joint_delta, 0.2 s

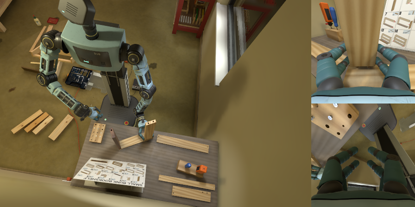R joints 29 24 -69 92 -123 78 12, 303 -14 113, -28 25 -93, -70 -71 2, 21, tips 19 -19 131, 19 18 131, -19 18 131, -19 -18 131. L joints 23 27 -111 45 -39 -90 -109, 399 387 65, 87 49 -3, 49 -87 -3, 56, tips 18 33 130, 19 -39 131, -19 -38 131, -19 35 131. Torso joints 920. Base. Camera 726 386 1441, -41 1 -91, -15 99 8

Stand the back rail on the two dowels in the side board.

R500500500500500500500501t500500500i500500500m500499500r500500500 L487474503449500510522485t500457480i501564460m500563459r501440460 B500500500
